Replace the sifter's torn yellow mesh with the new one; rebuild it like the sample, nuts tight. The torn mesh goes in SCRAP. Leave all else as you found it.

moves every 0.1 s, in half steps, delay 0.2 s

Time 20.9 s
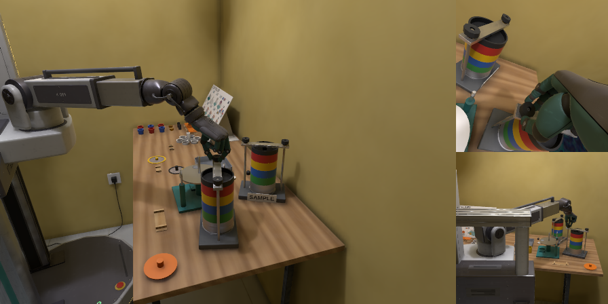C523 R486584445499600499599501490019t515530621i524567623m505563622r491529571l484530561e436535454

R503500503503410500500t501500500i500501500m500501500r500501502l500500502
R501500501501490501500t500499500
R499500501501568501500i500501500m500501500
R496500504500604500500t500499500i500501500m500502500
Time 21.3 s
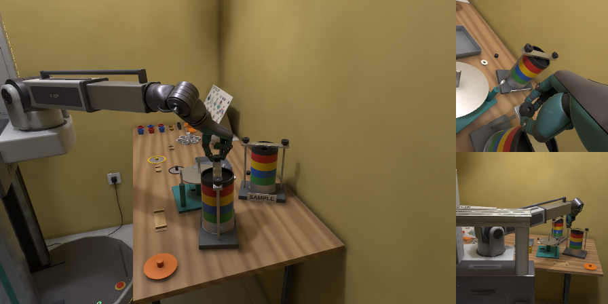C523 R487584445500600499579500562021t515529621i524567623m505563622r492529571l484530560e445535436

R497500503500612500500t500497500i500503500m500504500
R499500504499612499500i500503500
R499498504497612500500t500498500i500502500m500502500
R502498504497612500500t500499500m500503500r500500503l500500503
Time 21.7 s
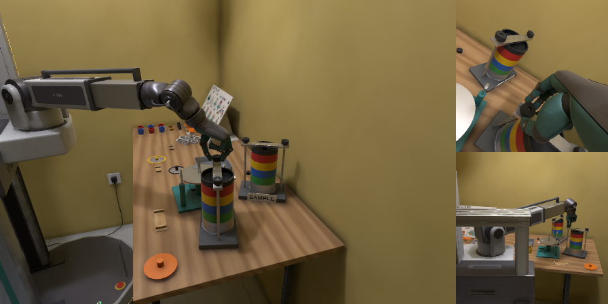C523 R486584445499600501600501503025t515528621i524569623m505566623r492530572l484530561e436536450

R503498503496614499500t500499500r500501503l499502505
R502498504496614499500m501502500r500501503l499502506
R503498505497612500500t500501500i499498500m501498500r500501504l499502507
R504498504497612500500t500504500i499495500m501496500
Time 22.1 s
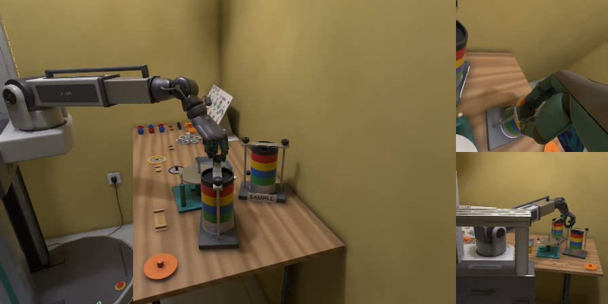C523 R485584445499600501570501428030t515526621i524571623m505570623r492530574l483530564e440536468

R504498501496614502500
R503498503497614503500i500495500m500496500
R503498503499592501500t500500501i501500500m500496500
R504498501499512501500t501505498i500497499m500498499r500500498
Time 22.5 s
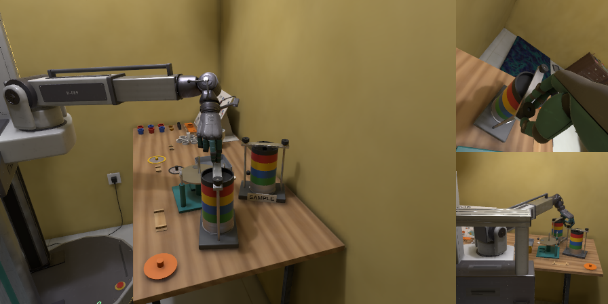C523 R485584446500600501494501400024t515528621i523568623m507567623r492531578l482532570e459535477

R500500500499432501500t502513496i499493498m499496498r500499496l501500497
R497498500499396501500t502515495i499492498m500494497l501499496
R500498500500390500500t501512496i499494499m500495498r500499496l502499496
R501498499500388500500t500513496i499492498r500499496l501499496
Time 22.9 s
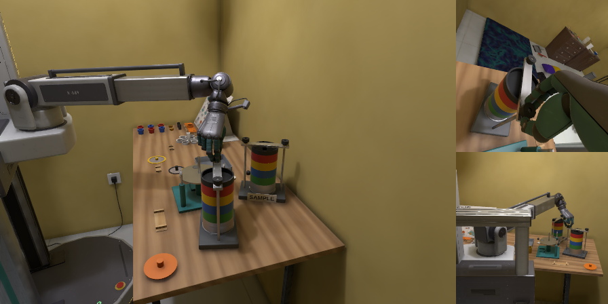C523 R486584446500600501481501402021t515529621i524566623m506565622r492531577l482532569e463535477

R501498499500388497500t501514495i498491498m500494498r500499496l501499496
R501498499501390499500t501515495r500499496l501499496
R501498499501390499500r500499496l501500496
R503498497501390499500t500514495r500499496l501500497
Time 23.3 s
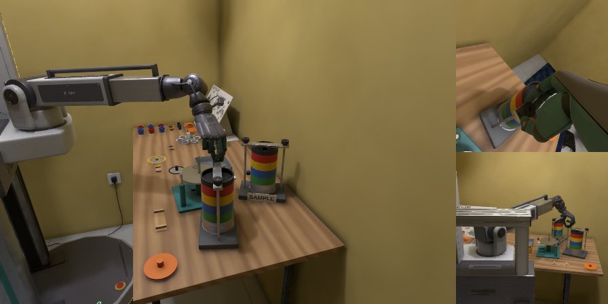C523 R486584445499600500560501420020t515530621i524566623m506565622r492530573l483531564e443536471

R504500498501390499500
R504500498503388500500i499490498r500499496l500500498
R503500500503388500500t500510497i499493499m500496499r500500497
R504500501503388500500t500503500i500498500m500499500r500501500l500500501
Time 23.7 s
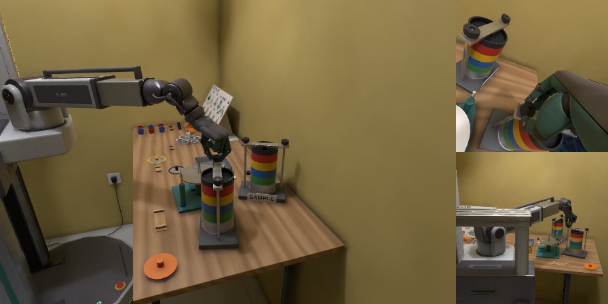C523 R486584445499600499599501489020t515530621i524567623m506564622r492528569l484530559e436535454

R504500501503398500500t501500500i500501500m500501500r500501502
R503500500504438501500t500499500r500500502
R501500501i500501500m500501500
Rt500499500i500501500m500501500
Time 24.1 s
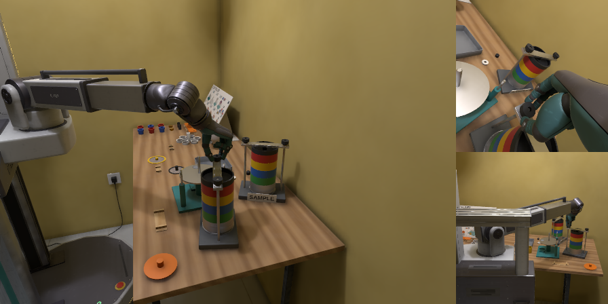C523 R486583445500600499577500564022t515529622i524567623m506565622r492529568l484530559e445535436

Rt500498500i499502500m500503500
R501500501500500500500
Ri500501500
R500500503499520501500t500498500m500502500r500501503l500500503
R500500503499564501500t500497500r499502505l499501507
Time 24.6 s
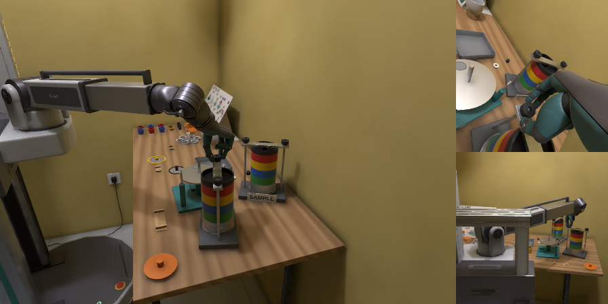C523 R486584445500600500570500571026t515528621i523570623m506568622r492528570l484530560e448535433

R499500504499598499500l499501507
R497498503499610499500r499502505
R497498503499612499500i500501500m500501501
R499498504499612499500r500501502l500501502
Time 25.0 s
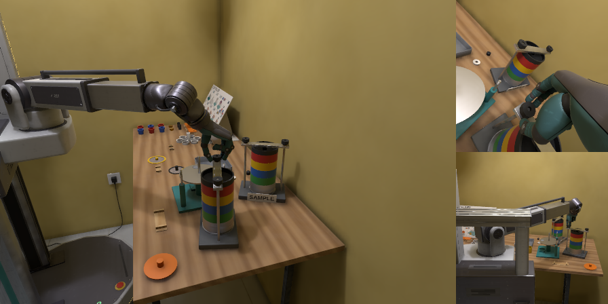C523 R486584445499600500593501537030t515525621i524570623m506570622r492530574l483531565e440536442

R500498506496610499500r500500501l500501502
R502498504496610499500r500500501l500501502
R502498504497612500500l500501502
R503498503497612500500l500501502
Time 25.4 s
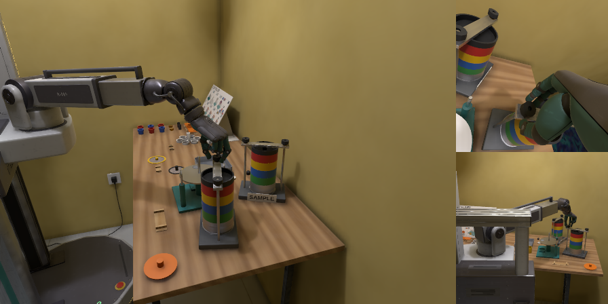C523 R485584445499600501590501457032t515524621i524571623m506571623r491531577l482531568e436536461

R503498503497612500500t500502501i500496500m500496500
R503498503497612500500t500504501i500494500m500494500
R503500503496612502500i500494500m500494500l500500501
R504500504497612503500t500505500i500495500m500495500
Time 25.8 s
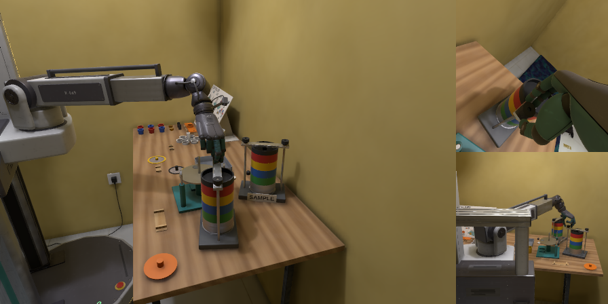C523 R485584445500600501529501404031t515525622i524571623m506571623r491531578l482532570e449535475

R503500503499572501500t500502499i500498499m500498499
R501498501500484503500t501508497i499495499m500496498r500500498l501500499
R499498501500416503500t502514495i498492498m500492496r500499496l501499496
R499498501500392503500t502516495i498491498m500491497l502499496
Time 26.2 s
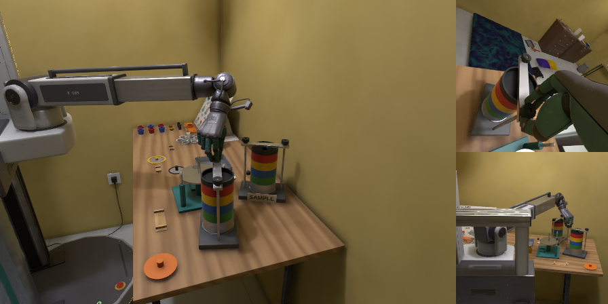C523 R486584446501600500459500409022t515528622i524566623m506565624r491531578l482532570e469535477

R500498500500388500500t501517494i498490497m500491496r500499496l502499496
R499498499501388499500r500499496l501500496
R499498499501388499500r500499496l501499496
R501498499500388500500t500515495r500499496l501499496
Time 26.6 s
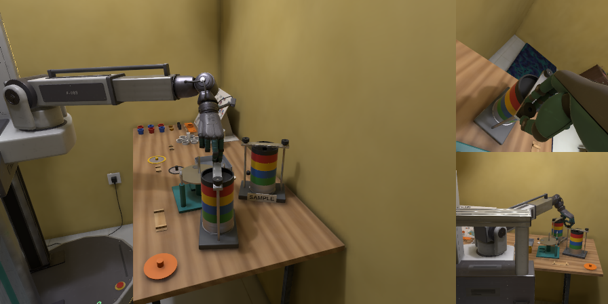C523 R486584445499600500528501404020t516530622i524565623m506564623r491530575l483531566e451536476

R501498499501390499500t499515495r500499496l501500496
R501498499501390499500
R501498499501388499500r500499496l500500498
R503498500501388499500r500499496l500500498
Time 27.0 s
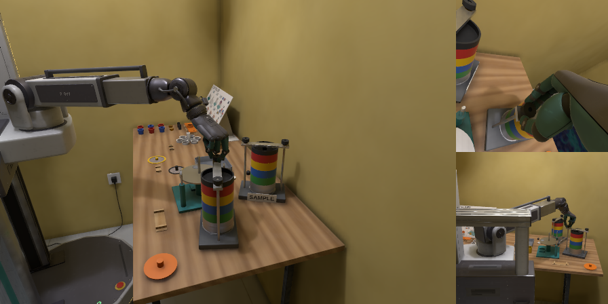C523 R486584445498600500590501456020t516530621i524566623m506564622r492529571l484530561e437535462

R503498500503388500500t500508497i499494499m500495498r500500498l500500499
R503498500503388500500t500501500i500499500m500499500r500501501l500500501
R503498500503428500500t501499500i500501500m500501500r500501502
R501498499503516500500i500501500
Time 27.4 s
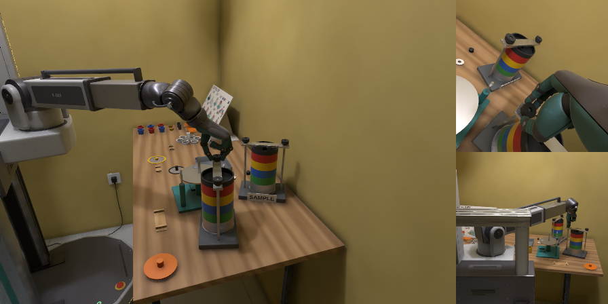C523 R486584445499600499593501536020t515530621i524566623m506565622r492528567l484531558e440535443

R499500501500584500500t499500500i500501500m500501500r500500501
R497500503500608500500t499499500i500501500m500501500
R499498501499612499500t500497500i499503500m500503500
R500498503499612499500m500503500
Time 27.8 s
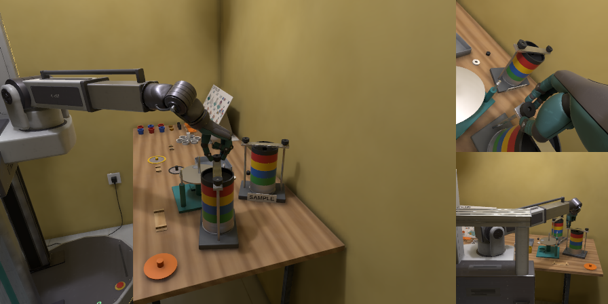C523 R486584445499600500593501537024t516528622i524568623m506566623r492529570l484530559e440535442

R500498506499610499500
R502498504497610500500t500499500r500500501l500500502
R503498503497612500500t499499500i500499500m500501500r500501504l499501507
R504498504496612499500m500501500r500502506l499500504
